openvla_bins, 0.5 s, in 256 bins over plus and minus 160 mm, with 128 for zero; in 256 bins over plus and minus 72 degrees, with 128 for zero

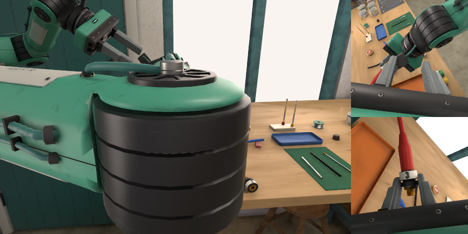R 0 -55 730, 9 19 98, 55 -83 11, 28. L -104 -149 587, 84 53 14, -33 69 -64, 44. Camera 1208, -1 -93 -36

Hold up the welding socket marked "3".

56 85 134 173 101 105 1 83 126 200 179 96 152 102
